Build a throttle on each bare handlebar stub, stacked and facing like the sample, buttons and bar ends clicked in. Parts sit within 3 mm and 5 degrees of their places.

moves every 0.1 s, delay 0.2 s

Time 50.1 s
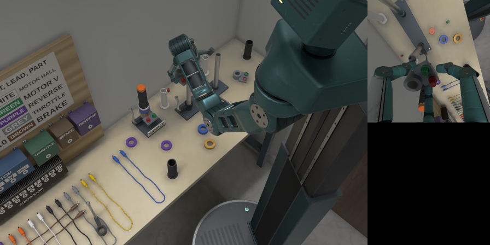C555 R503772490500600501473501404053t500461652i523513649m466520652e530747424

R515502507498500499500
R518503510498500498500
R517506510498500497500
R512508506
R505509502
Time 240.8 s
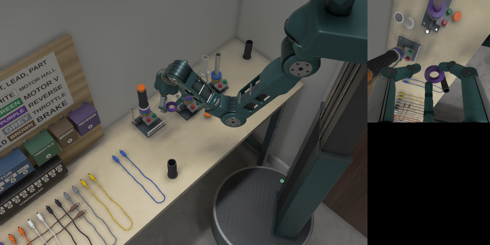C555 R487784470500600500560500420046t500472651i528516652m472516652e546772449

R500480500e500479500
R500479500e500479500
R500478500e499479501
R500481500e500480500
R500485500e503481500
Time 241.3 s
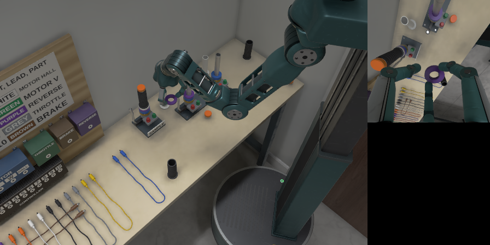C555 R487773470500600500560500420046t500472651i528516652m472516652e546761449

R501491500e504487500
hold
hold
hold
R499499500
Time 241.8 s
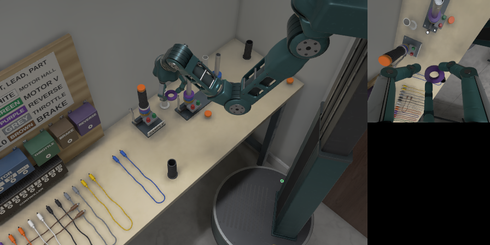C555 R487768470500600500560500420046t500472651i528516652m472516652e547753449

hold
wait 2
R501500502
R503500504
R507500509499501500500
R512501515499502500500
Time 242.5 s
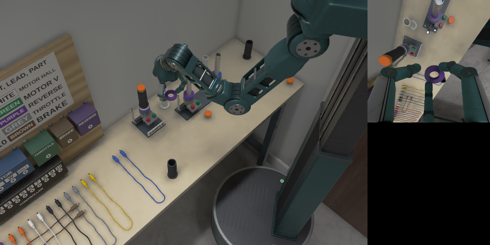C555 R487768471500600500560500420046t500472651i528516652m472516652e547753449

R518502523500505500500
R523503530500507500500
R528504537500510500500
R531504541500512499500
R533504542500513499500
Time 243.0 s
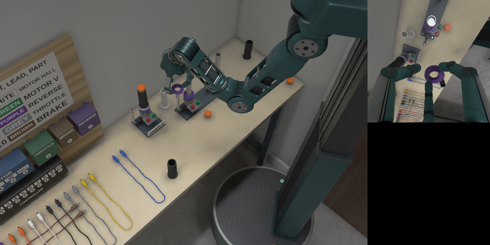C555 R494769480499600499555500416046t500472651i528516652m472516652e552755453

R533504543501513500500
R533504543501513500500
R533504543501513499500
R533504543500513499500
R531504542500513499500
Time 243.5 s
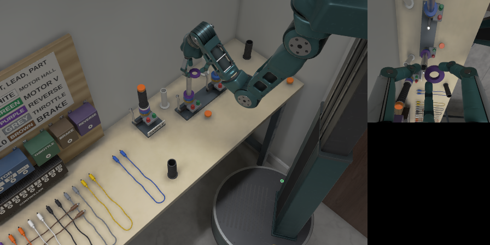C555 R512771503499600499534499406046t500472651i528516652m472516652e560757460

R528504538501511500500
R525503533501509500500
R520502525501506499500
R514501518
R508501511501501500500
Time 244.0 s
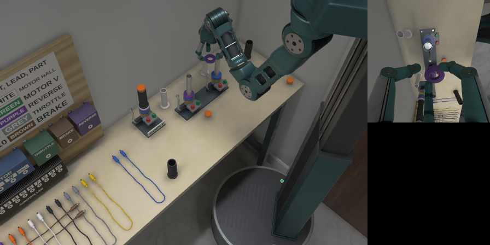C555 R528773525499600499513499401046t500472651i528516652m472516652e564756468

R504500505
hold
R500500500
hold
R500500500
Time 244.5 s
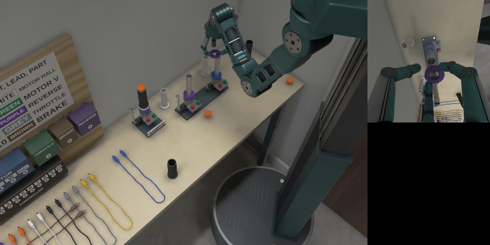C555 R532774530500600500510500400046t500472651i528516652m472516652e565756470

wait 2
R501500501
R503500503
R506501507
R509503511500500501500
R508506510501500502500
R505509506
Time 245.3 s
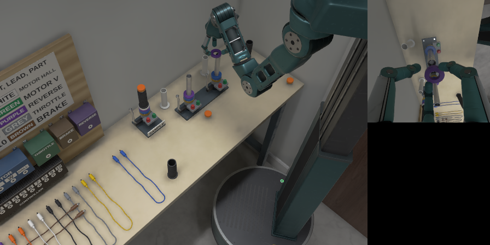C555 R534774532500600500510500400046t500472651i528516652m472516652e566756471

R503509503
R501509500
R500509500500500501500
R500509500500500502500
R501508500500500505500
